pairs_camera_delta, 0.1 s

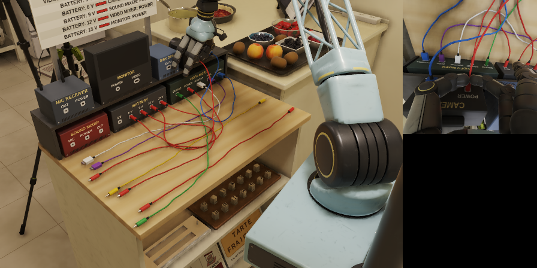R -13 -282 1519, -15 76 63, -66 41 -64, 0, tips 0 -13 159, 30 99 174, 0 9 161, -30 99 174. Camera 832, 0 -81 -59

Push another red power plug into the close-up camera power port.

position x=-1 y=-2 z=+0 rotation rx=+0.2 ry=-0.2 rz=+0.1 grip=+12 thumb thumb_x=+0 thumb_y=-7 thumb_z=+0 index index_x=+0 index_y=+21 index_z=-13 middle middle_x=+0 middle_y=+9 middle_z=-1 ring ring_x=+0 ring_y=+21 ring_z=-14
